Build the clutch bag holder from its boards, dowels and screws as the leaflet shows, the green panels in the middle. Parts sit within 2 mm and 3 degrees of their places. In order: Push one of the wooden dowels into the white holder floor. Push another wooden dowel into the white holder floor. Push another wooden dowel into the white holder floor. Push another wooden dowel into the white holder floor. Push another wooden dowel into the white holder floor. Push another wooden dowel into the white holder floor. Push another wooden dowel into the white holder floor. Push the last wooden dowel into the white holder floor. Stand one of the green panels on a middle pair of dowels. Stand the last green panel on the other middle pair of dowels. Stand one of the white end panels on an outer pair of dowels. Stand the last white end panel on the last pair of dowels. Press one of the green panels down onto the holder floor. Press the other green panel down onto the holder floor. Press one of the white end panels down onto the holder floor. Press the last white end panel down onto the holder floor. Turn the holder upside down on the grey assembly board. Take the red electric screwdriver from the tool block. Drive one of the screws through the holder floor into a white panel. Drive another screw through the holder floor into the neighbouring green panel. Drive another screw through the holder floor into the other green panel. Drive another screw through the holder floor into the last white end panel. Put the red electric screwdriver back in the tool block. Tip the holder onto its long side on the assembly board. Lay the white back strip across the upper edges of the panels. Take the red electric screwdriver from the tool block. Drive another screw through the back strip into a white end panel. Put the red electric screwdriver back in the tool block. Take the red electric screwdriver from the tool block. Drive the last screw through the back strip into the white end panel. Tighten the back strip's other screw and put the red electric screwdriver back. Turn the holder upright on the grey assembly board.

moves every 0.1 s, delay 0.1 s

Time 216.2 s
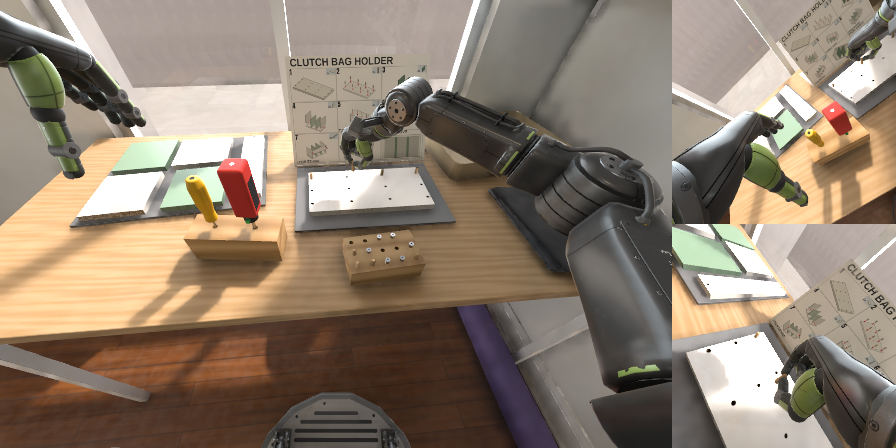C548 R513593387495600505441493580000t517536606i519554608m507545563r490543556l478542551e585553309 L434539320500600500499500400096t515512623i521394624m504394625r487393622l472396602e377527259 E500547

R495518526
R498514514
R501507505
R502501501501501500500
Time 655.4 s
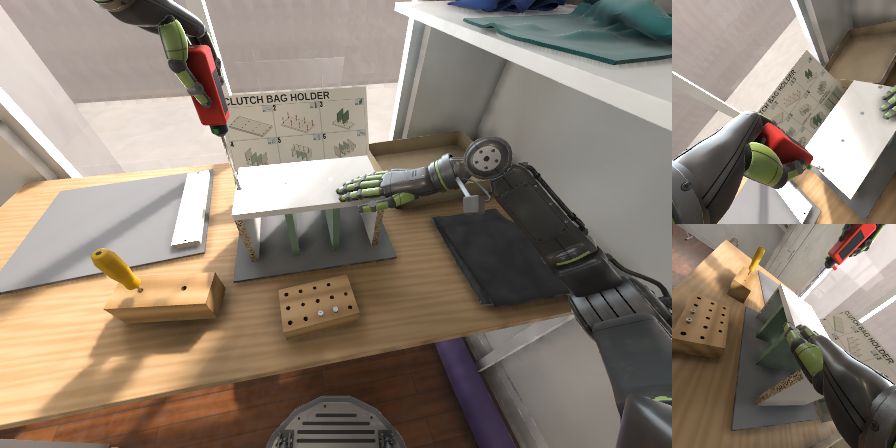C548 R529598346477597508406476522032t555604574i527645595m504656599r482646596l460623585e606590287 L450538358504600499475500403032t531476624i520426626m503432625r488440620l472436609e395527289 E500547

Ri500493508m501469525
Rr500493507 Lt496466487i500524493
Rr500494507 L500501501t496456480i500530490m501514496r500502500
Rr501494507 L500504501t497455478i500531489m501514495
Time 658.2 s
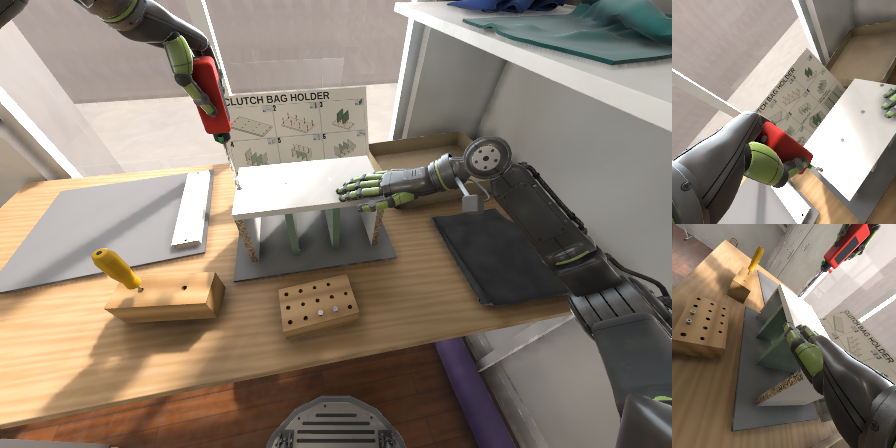C547 R529598346477597508406476523031t555604574i527644596m504655599r483645596l460623585e606590288 L450542359505600500476501403029t534474623i517427626m504433624r488441620l472436609e393529289 E500547

L499510502t484456479r500502500
Ri500491509r500497504 L499510502
Ri500491510r500497504 L499511502r499496501
Rr500498503
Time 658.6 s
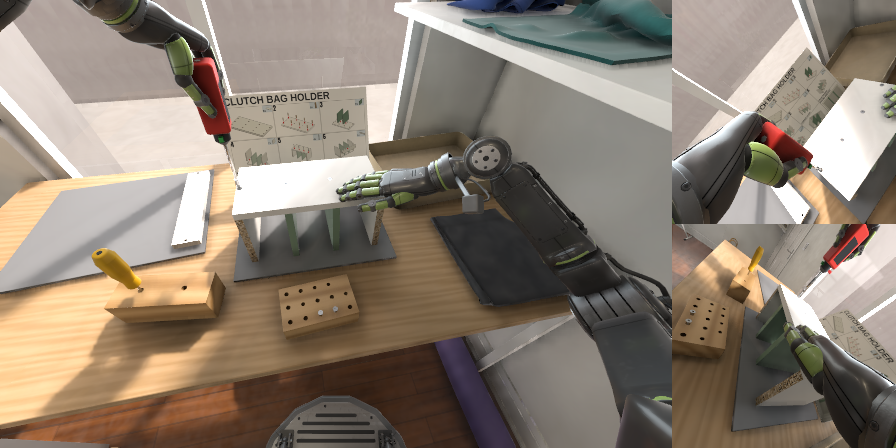C547 R529598346477597508406476523031t555604574i527644596m504655600r483645597l460623585e606590288 L450543358505600500476501403029t533474623i517427626m504433624r488441620l472436609e393529288 E500547

Rr500498503 L499511502
Lt483456479r501502499
L498511503r501504499
L498511503
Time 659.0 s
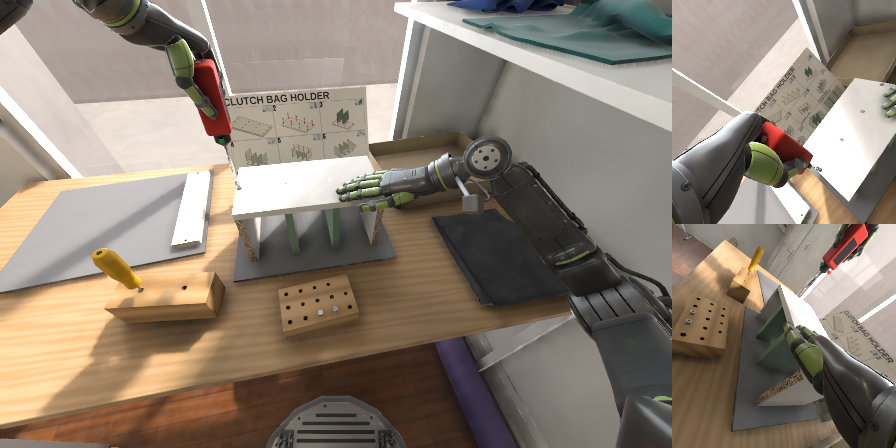C547 R529598346477597508406476523031t555604574i527644596m504655600r483645597l460623585e606590288 L450543358505600500476501403029t533474623i517427626m504433624r488441620l472436609e393530288 E500547

L499511502
L499511502t482456479i503532489r500497501
L499511502
L499511502
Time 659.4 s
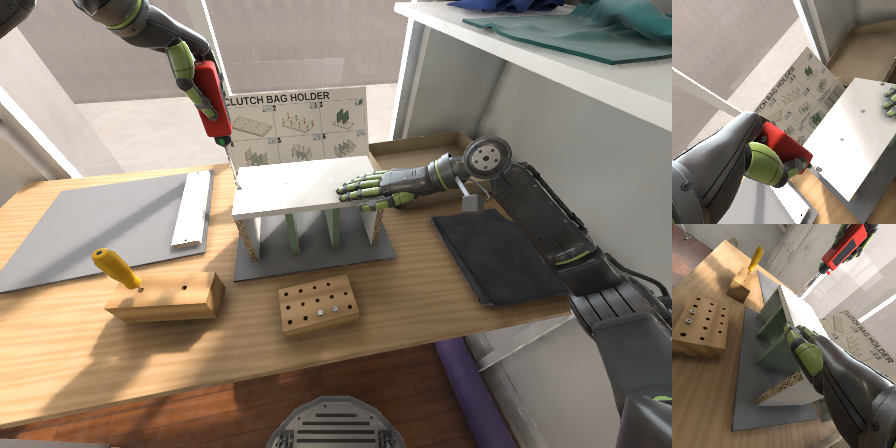C547 R529598346477597508406476523031t555604574i527644596m504655600r483645597l460623585e606590288 L450544358505600500477501403030t533475623i518426626m504433624r488440621l472436609e393530288 E500547

Rr500497503 L499511503t482456478r500501499
Ri500490509 L499512503
Rm502470524r499497504 Lt481456478r500503499
Ri500490510 L499512502
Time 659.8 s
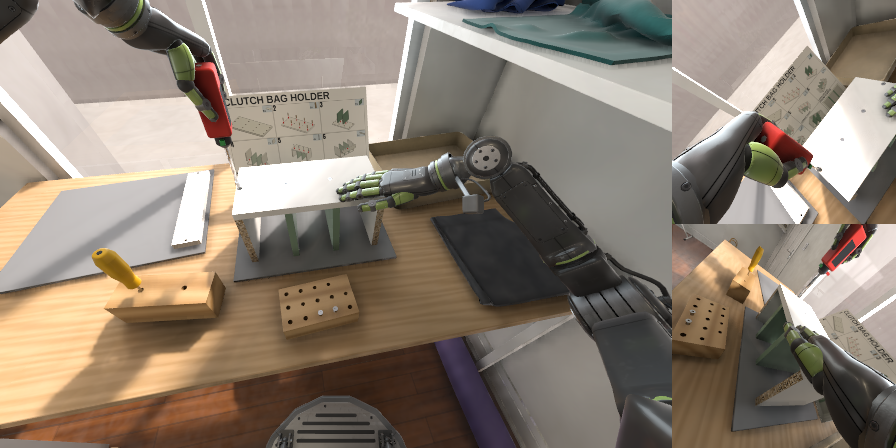C547 R529598346477597508406476523031t555604574i527644596m504655600r482645597l460623585e606590288 L450544359505600500477501403030t533475623i518426626m504433624r488440620l472436609e393530288 E500547

Ri500489510 Le498500498
L499512502r500499501
Rr500496504
Ri500491510 L499512502t480455478r500497501
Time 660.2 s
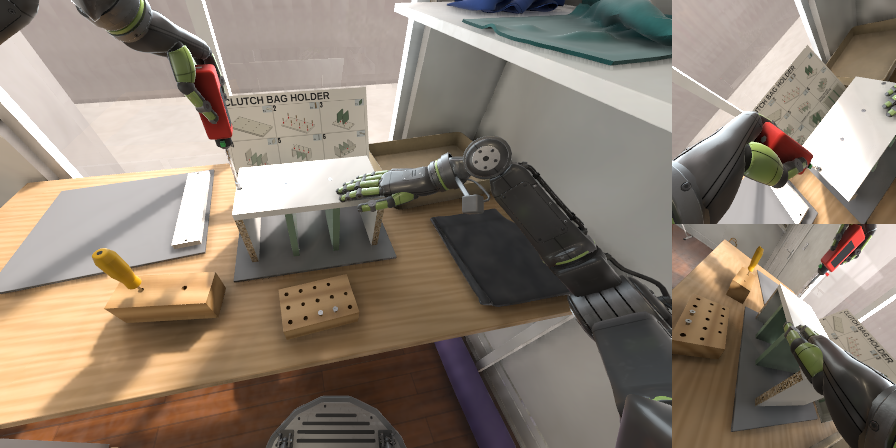C547 R529598346477597508406476523030t555604574i527643596m504655600r482645597l460623585e606590288 L450545358505600500477501403030t533475623i518426626m504433624r488441621l472436609e392530288 E500547

Rr500497503
Ri500490510 L499512503
Lr500501499
L499512502
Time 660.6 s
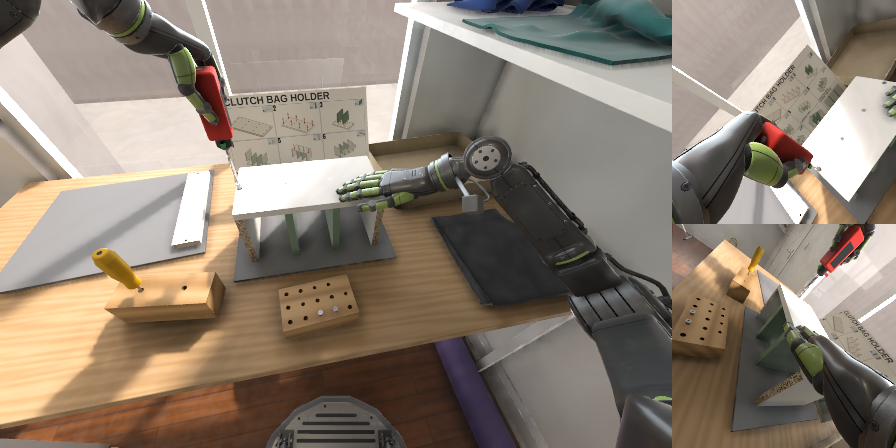C547 R529598346477597508406476523030t555604574i527643597m504655600r482645597l460623585e606590288 L449545359505600500478501403030t533475623i518426626m504433624r488439621l472436609e392530288 E500547

Ri500490510 Lr500503499
L500512502
hold
L499512502r500499501
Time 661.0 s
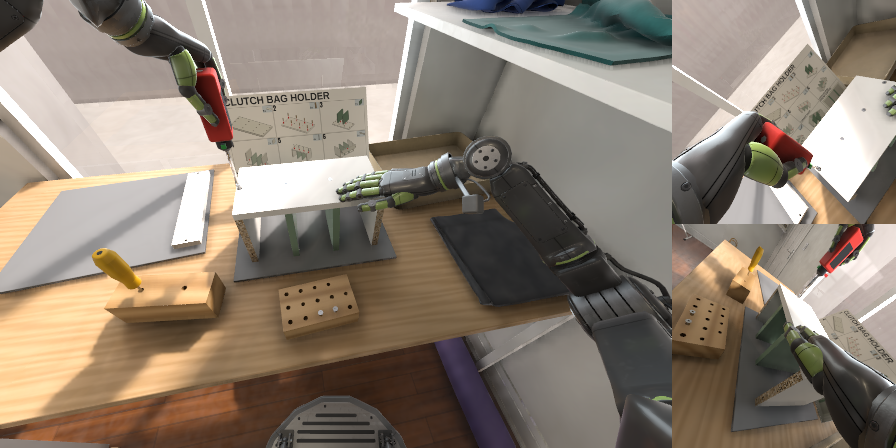C547 R529598346477597508406476523030t555604574i527644597m504655600r482645597l460623585e606590288 L450546358505600500478501402030t533475623i518426626m504433624r488442620l472436609e392530288 E500547

L499512503
Ri500490511 L499512503r500497501
L500512502
L500512502
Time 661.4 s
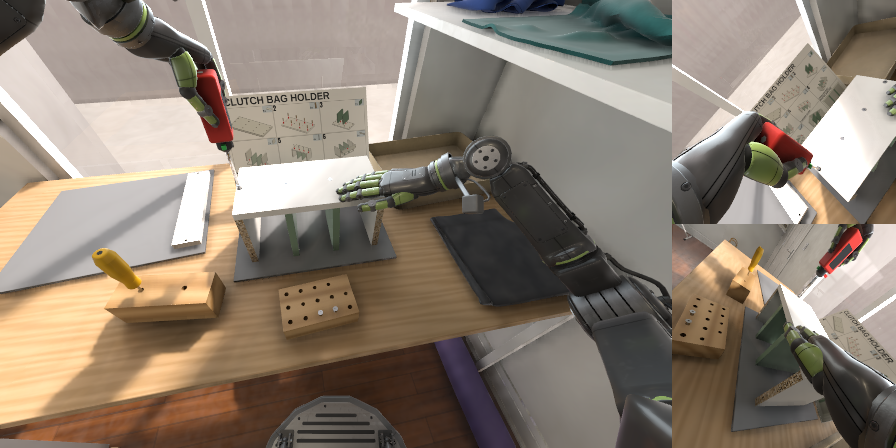C547 R529598346477597508406476523031t555604574i527644597m504655600r482645597l460623585e606590288 L449546359505600500478501402030t533475623i518426626m504433624r488439621l472436609e392530288 E500547

Ri500488512m503471523 L499512502r500501499
Ri500489510 L499512502
Ri500487512 L499512502r500503499
Ri500489510 L499512502
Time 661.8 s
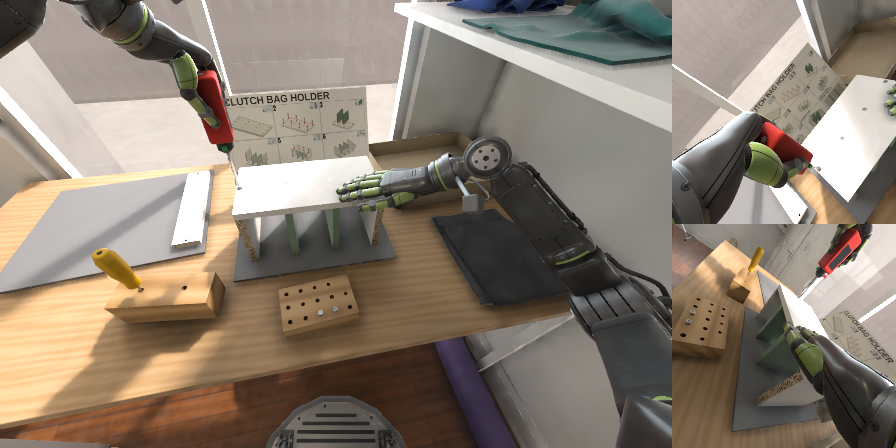C547 R529598346477597508406476523030t555604574i527643597m504655600r482645597l460623585e606590288 L449547359505600500478501402030t533475623i518426626m504433624r488440620l472436609e392531287 E500547

L500513502
Lr500499501
Rr501497503 L499513502
Lr500497501
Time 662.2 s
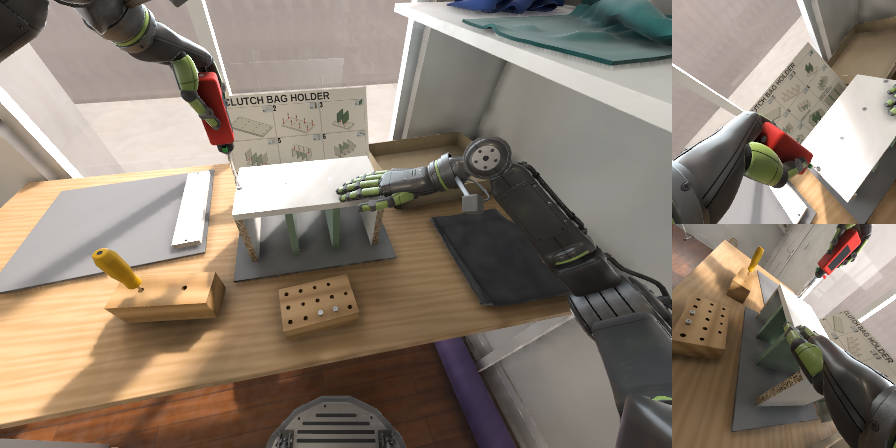C547 R529598346477597508406476523030t555604574i527643597m504655600r482645597l460623585e606590288 L449547359505600500479501402030t533475623i518426626m503434624r488441621l472436609e391531288 E500547

L499513502
L500513502
Rr500497504 L500513502r500501499
Ri500490510 L499513502
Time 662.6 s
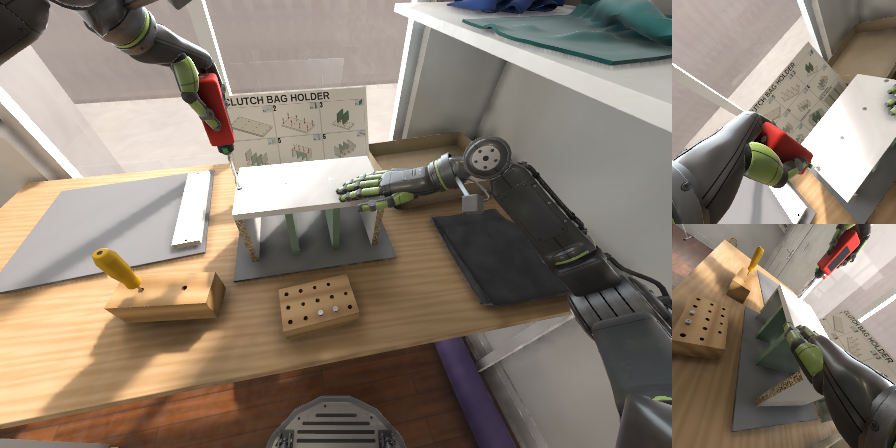C547 R529598346477597508406476523030t555604574i527643597m504655600r483645597l460623585e606590288 L449548359505600500479501402029t533475623i518426626m503434624r488439621l472436609e391531287 E500547

L499513502r500503499
Rr500497503 L499514502
hold
L499514502t489456479i502531490r500499501
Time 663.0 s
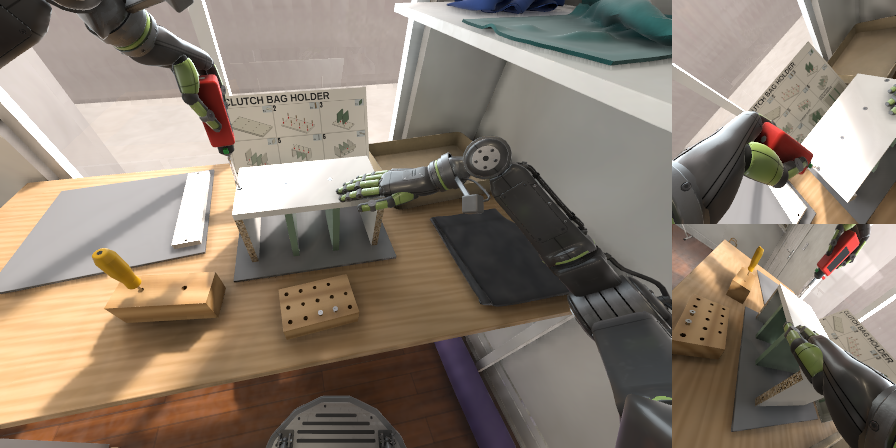C547 R529598346477597508406476523030t555604574i527644597m504655600r482645597l460623585e606590288 L449548359505600500479502402029t534474623i518426626m503434624r488442620l472436609e391531287 E500547

hold
L500514502r500497501
hold
Rr500496504 L500514502
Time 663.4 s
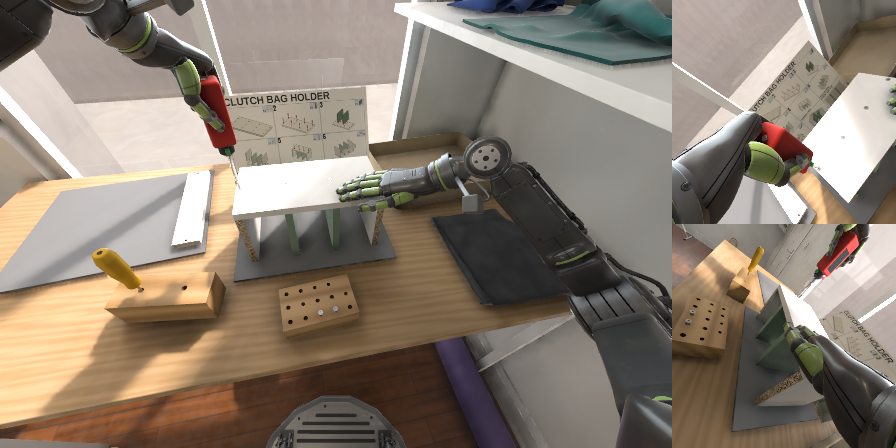C547 R529598346477597508406476523030t555604574i527644597m504655600r482645597l460623585e606590288 L449549359505600501479502402026t539473622i515427625m503436624r488439621l472436609e391532287 E500547

Lt485458480i505530490r500501499
Rm503472523
Lr500503499
Ri500489511
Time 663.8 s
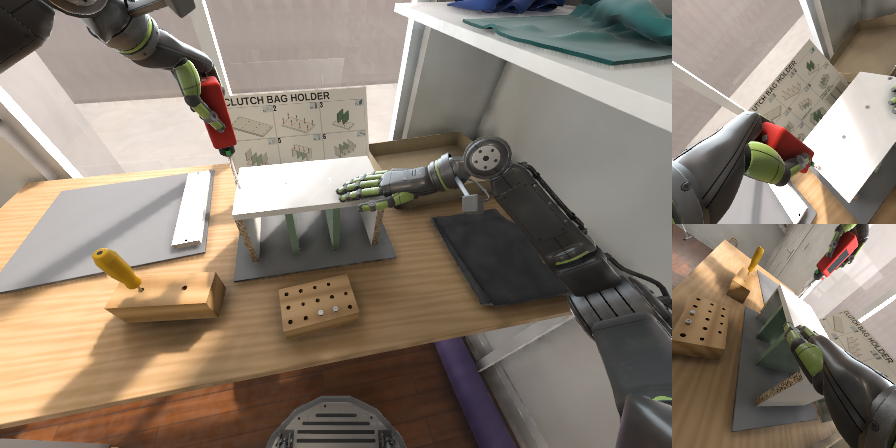C547 R529598346477597508406476523030t555604574i527643597m504655600r482645597l460623585e606590288 L449549359504600501480502402026t540473621i517427626m504436624r488441620l472436609e391532287 E500547

Lt483459481
L502508499498498501500t483462484i503528491m501508497r500498501
Rr500496505 L503502497498489501500t482465486i503526492m501507497
Rm502472523 L503500498498490500500t482467488i503525493r500497501
L501500500498496500500t485468488
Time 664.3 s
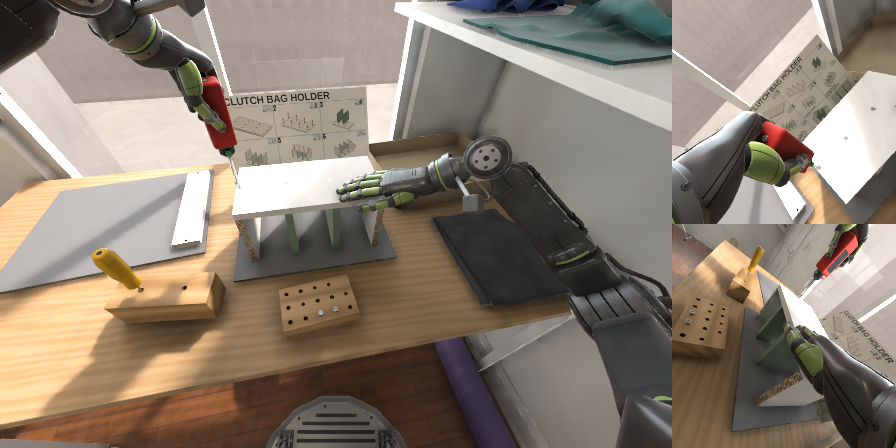C548 R529598346477597508406476523030t555604574i528643597m505655600r483645597l460623585e606590288 L449549358503600501493501400028t537473622i518426626m504434624r488440621l472436609e392530287 E500547

Rr499496504 L500499500t487468488i502525493r499500500
Ri499489511 L500498500m500509497r500501499
L501497500t487469489i502524494
Ri498489510m501471523 L501495500t488469489
R502516497 L501493500r500501500
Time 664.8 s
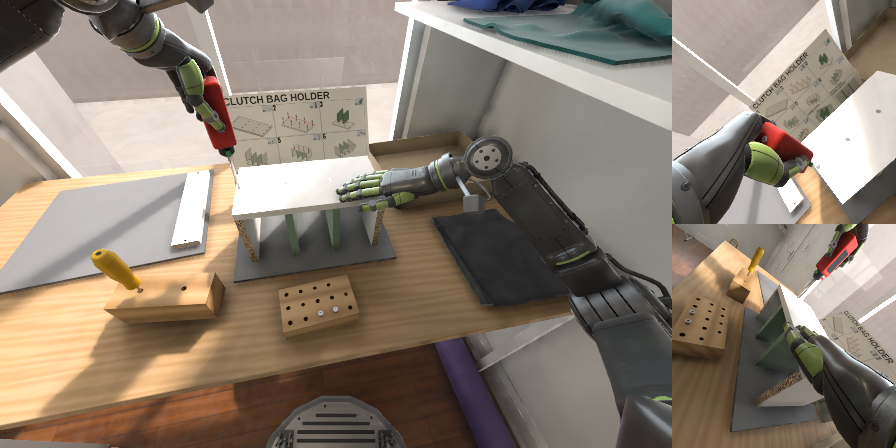C548 R529598346477597508406476523030t555604574i528643597m505655600r483645597l460623585e606590287 L450549357503600500495500400029t536474623i518426626m503433624r488440620l472436609e393529287 E500547

R501508497 L501491500
R500499497i498490510r499497503 L501489500
R500492497i498491509m501474520r499498502 L501487499t491469489
R501487497r500502498 L500492498t495468488r500499500
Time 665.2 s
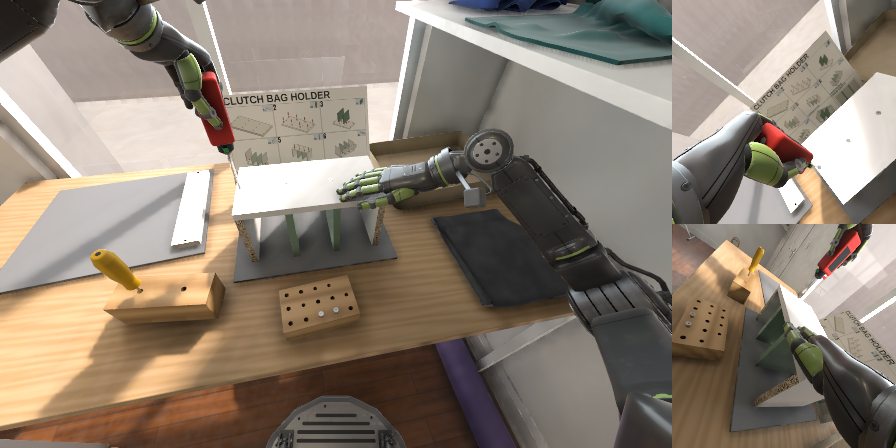C548 R528595345480598506405479523025t555604574i527638602m505649606r482642601l460623585e605588289 L450546357503600500494500400031t532475624i519426626m503432625r488441620l472436609e394528287 E500547

R501482498r500503497 L501492499
R500480498499499496500i501506495 L501490498500501499500t497468488i500523494
R497480498500499499500i501508492m500496503r500502498 L501489497499503499500r500501500
R485483497501499502500i501507493m499515490 L500487492499506498500
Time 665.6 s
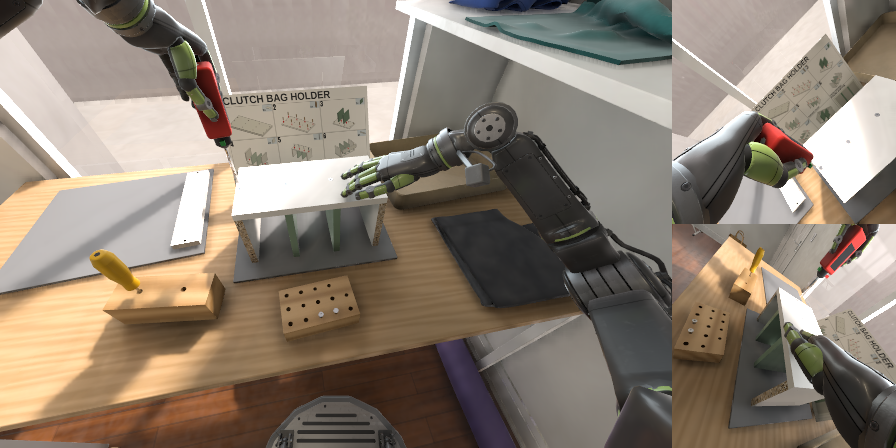C548 R528587344486599504404485522013t555604574i526636605m506628622r482644598l460623585e603581294 L449543356504600499493499400031t533475623i519426626m503432625r488440620l472436609e394527286 E500547

R471488497501499504500i501506494m499519485 L500483486498510497500t497468488
R460490498m499518485 L497483483499513498500
R456490499500500500500i500502498m499511489 L495486483501515499500m501509497r500499501e491500490
R464490500500501497500i500501498m500506494 L496495487503512500500
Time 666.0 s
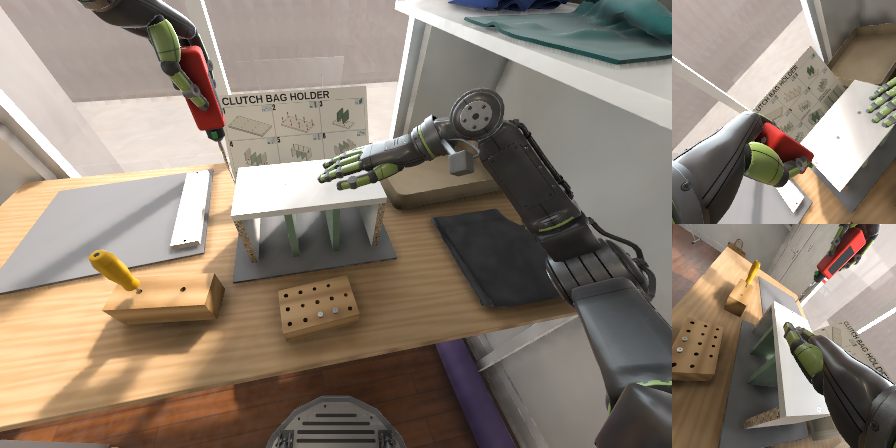C548 R514582344482598504404482521028t555604574i527644597m505650606r482645597l460623585e593580301 L449537351506600496476498403030t536475623i518426626m503434625r488441620l472436609e391527283 E500547

R478492501499501495500i500502498 L498503492504508501500t496469488r500498500
R491495500499501496500i500500499m500501499 L500505496503504502500r500498500
R498497499i500499501
L503499499t496469489r500502499
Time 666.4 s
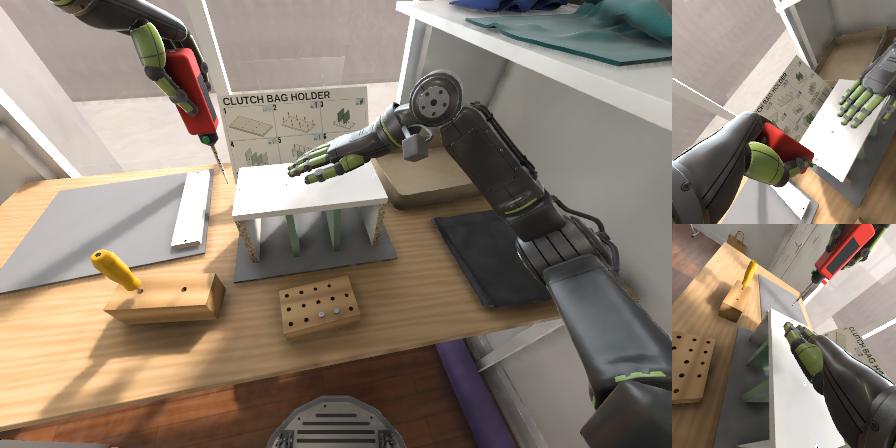C548 R506580344488599503403488523030t555604574i527644596m504653602r482645597l460623585e588576305 L448538349505600501466502406029t537474623i518427626m504434625r488439621l472436609e389529281 E500547

R502499499500500500500
hold
hold
hold
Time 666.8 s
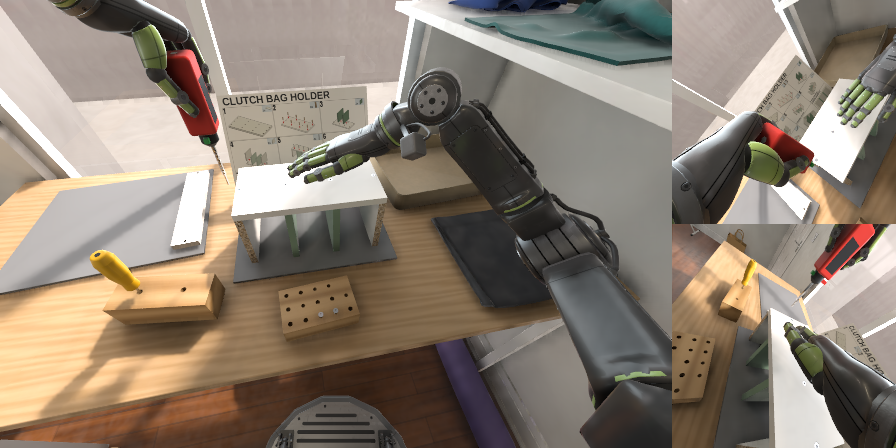C548 R506580344488599503403488523030t555604574i527643597m504653602r482645597l460623585e587576305 L448538349505600501466502406029t537474623i518427626m504434625r488441620l472436609e389529281 E500547

hold
R503500499 L502498497
hold
hold
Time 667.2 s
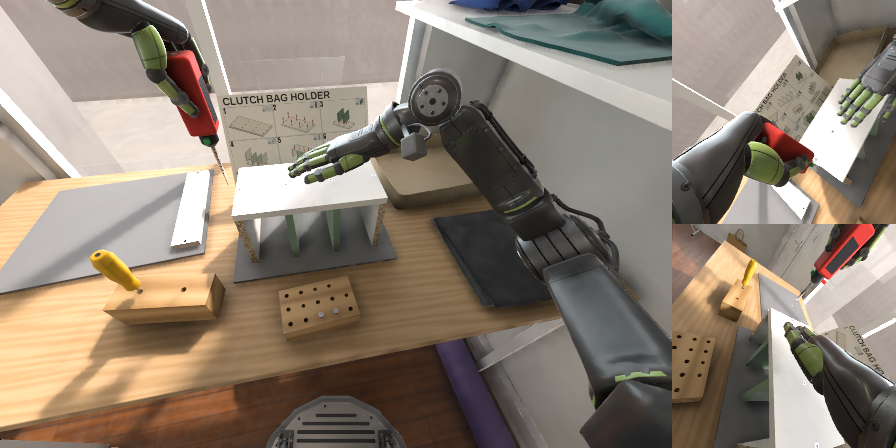C548 R506580344488599503403488523030t555604574i527643597m504653602r482645597l460623585e587576305 L448539348505600500466502406029t537474623i518427626m504434625r488441620l472436609e389529281 E500547

hold
B498500502
B488503511
B472506525
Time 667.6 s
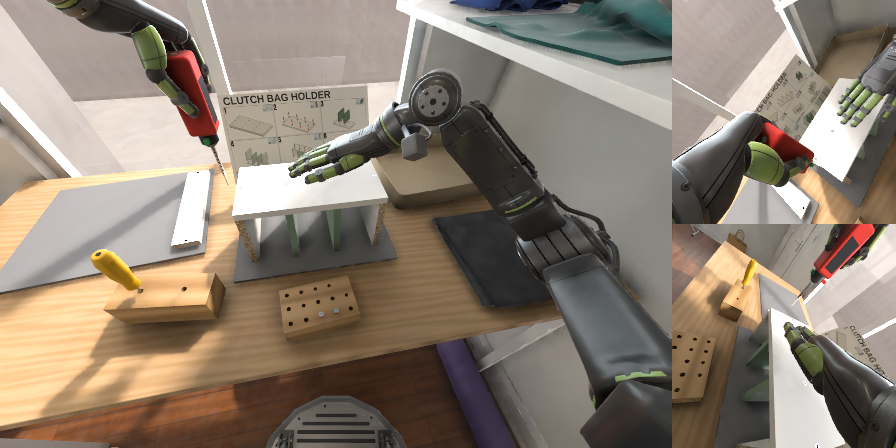C548 R506580344488599502403488523030t555604574i527643597m504653602r482645597l460623585e587576303 L448539348504600500466501406029t537474622i518427626m504434625r488441620l472436609e388529279 E500547

B459508537
B455508542
B459508538
B470506527
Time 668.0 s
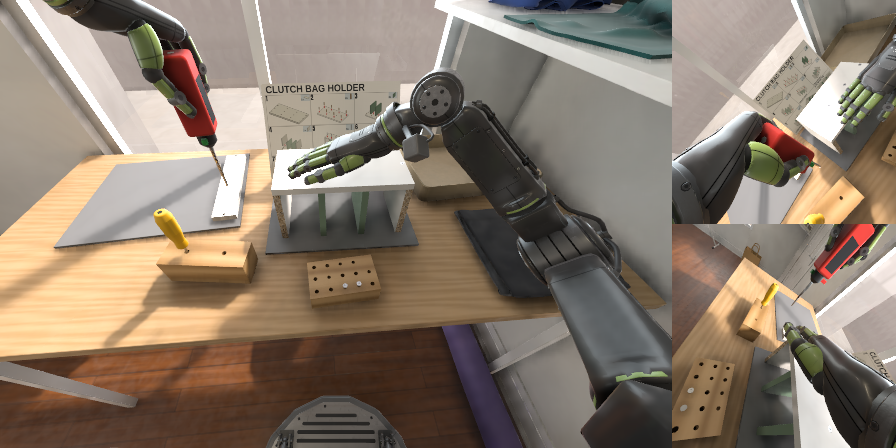C547 R506579344488599504403488523030t555604574i527643597m504653602r482645597l460623585e589576306 L448537348505600502466503406029t537474623i518427626m504434625r488441620l472436609e390529283 E500547

B487502511
hold
hold
hold
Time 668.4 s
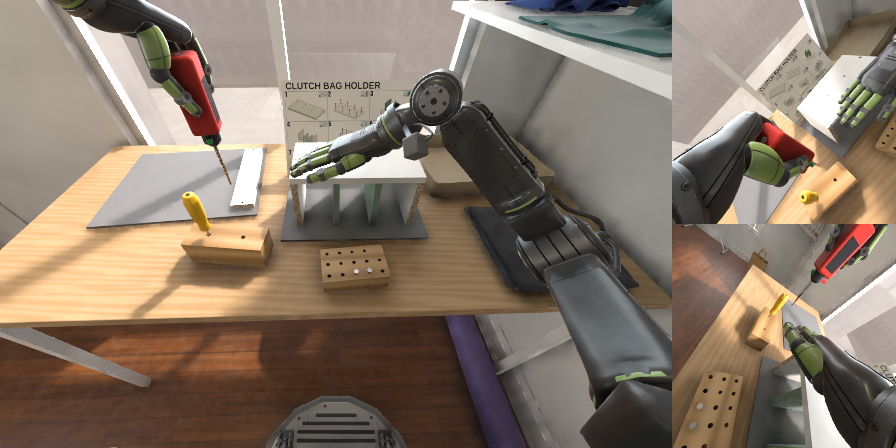C548 R506580345488599502403488523030t555604574i527643597m504653602r482645597l460623585e587576304 L449539349504600500466501406029t537474623i518427626m504434625r488441620l472436609e389529281 E500547

hold
hold
hold
hold
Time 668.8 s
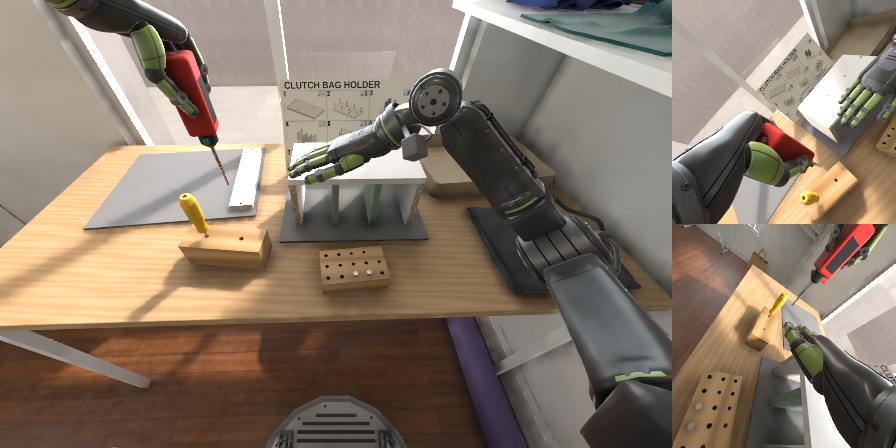C548 R506580344488599503403488523030t555604574i527643597m504653602r482645597l460623585e588576305 L448538348505600501466502406029t537474623i518427626m504434625r488441620l472436609e389529282 E500547

L502499502
hold
L501499498
L500508496501502500500
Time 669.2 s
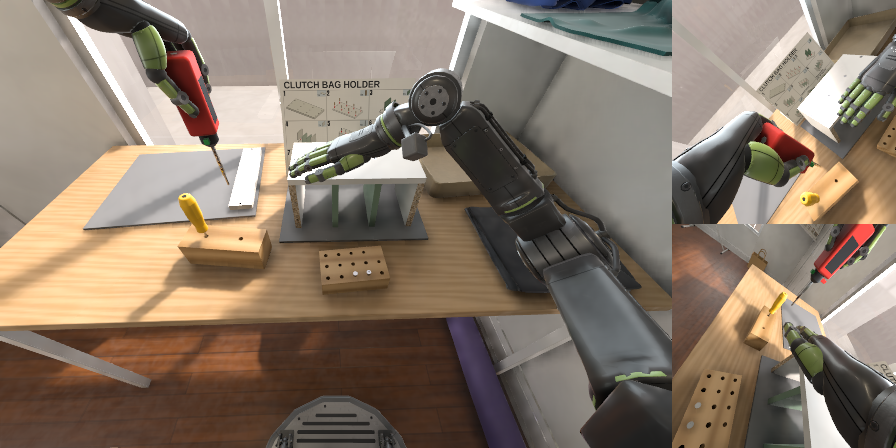C548 R506580344488599503403488523030t555604574i527643597m504653602r482645597l460623585e587576304 L448539348505600500466502406029t537474623i518427626m504434625r488441620l472436609e389529281 E500547

L499521496501504500500
L497534496500505500500
L497541496500506499500
L497544495501506499500
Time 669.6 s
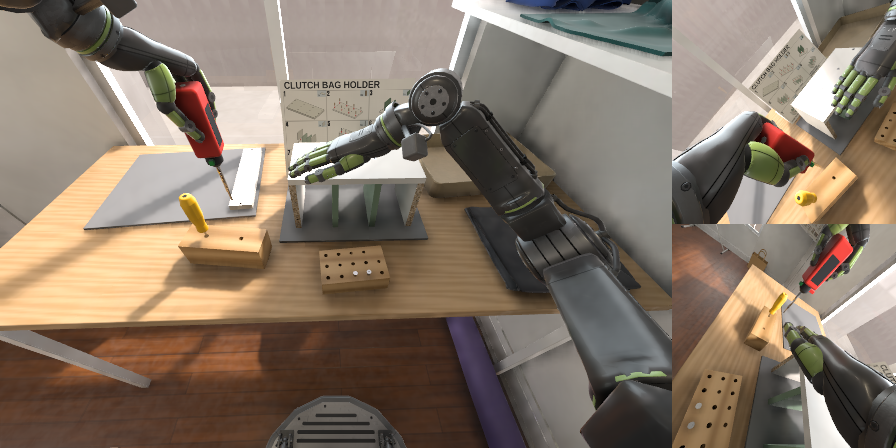C548 R506580344488599503403488523030t555604574i527643597m504653602r482645597l460623585e587576305 L447553347505600501460503409029t537474623i518427626m504434625r488441620l472436609e384537278 E500547

L497543495501506500500e488518487
L498534495501505500500
L499523496500504499500
L500512497
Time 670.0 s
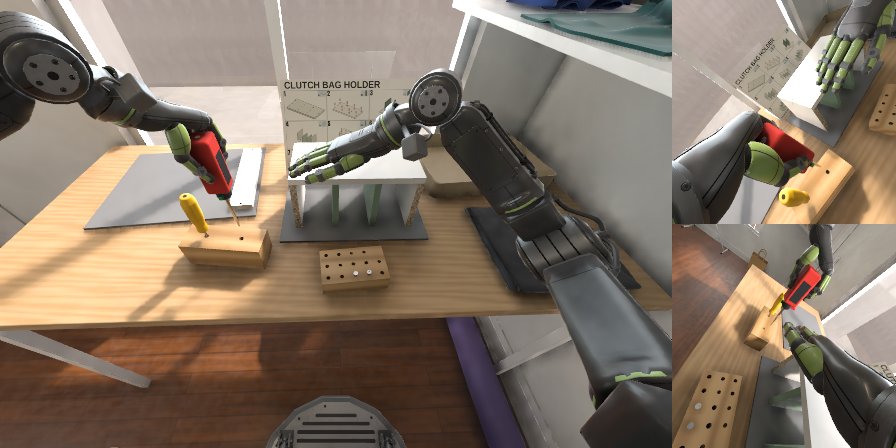C548 R506580344488599503403488523030t555604574i527643597m504653602r482645597l460623585e588576305 L445569346506600501453504412029t537474623i518427626m504434625r488441620l472436609e380544273 E500547

L501503498500501500500
hold
L501497499
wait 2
L503498499500500502500
